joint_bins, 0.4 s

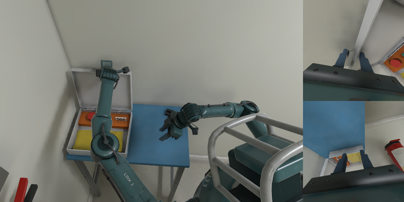R joints 71 24 -69 113 68 -80 22, 428 36 170, 24 45 -86, -88 48 1, 40. L joints 103 18 -101 44 -98 44 -77, 790 173 309, 80 -10 -59, -54 30 -78, 38. Torso joints 370. Base. Camera 12 319 1034, 55 -29 -78, -43 -90 3

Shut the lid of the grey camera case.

128 129 128 128 129 128 127 92 153 187 115 225 112 150 164 87 128 128 128 128
